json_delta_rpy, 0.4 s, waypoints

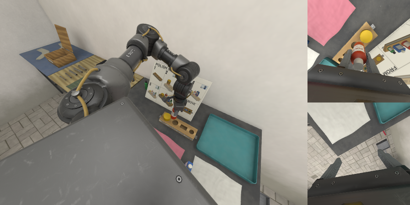R 384 -332 200, 0 0 -100, 100 0 0, 110. L 435 266 163, -1 1 -100, 66 75 0, 41. Base. Camera 97 60 712, 39 49 -78, 79 -62 0

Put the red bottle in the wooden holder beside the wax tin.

{"right": {"position": {"x": -0.3, "y": 0.2, "z": 0.5}}, "left": {"position": {"x": 6.5, "y": -22.4, "z": -33.5}, "rotation": {"roll": -0.1, "pitch": -0.2, "yaw": 13.4}, "grip": 0.31}}
